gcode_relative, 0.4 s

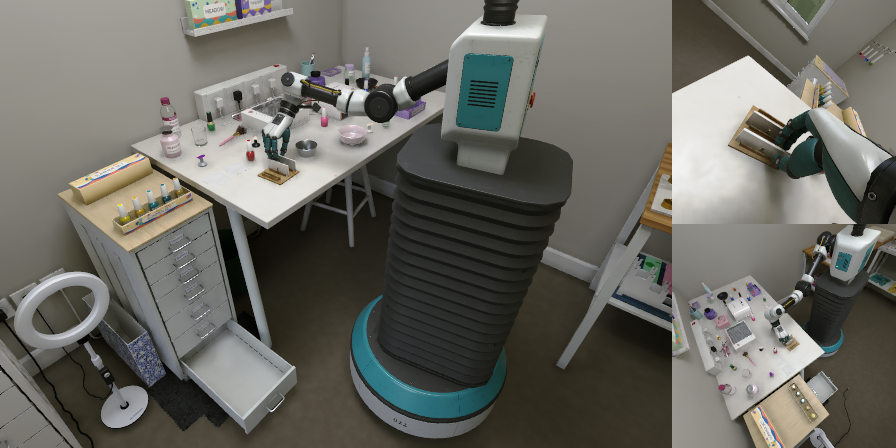R 620 -49 785, 1 10 -100, 19 98 10, 13, tips 15 33 125, 24 61 125, 6 60 125, -10 40 66, -21 39 59. Base. Camera -81 961 1456, 34 -71 -62, -90 -44 1

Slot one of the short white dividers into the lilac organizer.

G91 G1 X-0.5 Y-0.2 Z-0.1 A0.0 B0.0 C0.0 S6.3
M100 (thumb) 0.0 6.2 0.0
M100 (index) 0.0 -4.9 0.0
M100 (middle) 0.0 -5.5 0.0
